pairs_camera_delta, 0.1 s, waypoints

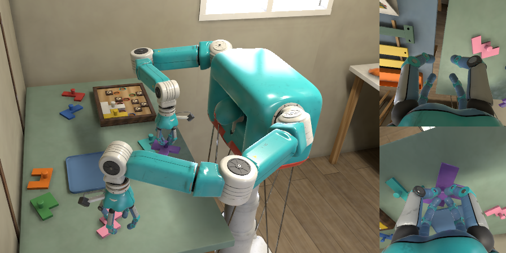R -89 56 1493, -5 84 54, -66 38 -65, 13, tips 0 -13 121, 13 0 121, 0 13 121, -14 0 121. L -189 257 1070, -6 84 54, -94 -23 24, 45, tips 0 29 123, 29 0 123, 0 -29 123, -29 0 123. Base. Camera 993, 6 -83 -55

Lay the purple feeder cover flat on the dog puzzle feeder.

R: position x=-17 y=-21 z=+29 rotation rx=+1.1 ry=-8.7 rz=-5.6 grip=-13 thumb thumb_x=+0 thumb_y=+19 thumb_z=-13 index index_x=-27 index_y=+0 index_z=-21 middle middle_x=+0 middle_y=-27 middle_z=-21 ring ring_x=+28 ring_y=+0 ring_z=-21 | L: position x=+0 y=+0 z=+0 rotation rx=-0.1 ry=+0.2 rz=+0.2 grip=-1 thumb thumb_x=+0 thumb_y=-1 thumb_z=+0 index index_x=-1 index_y=+0 index_z=+0 middle middle_x=+0 middle_y=+0 middle_z=+0 ring ring_x=+0 ring_y=+0 ring_z=+0 | base forward=+0 left=+0 turn_left=+0.0
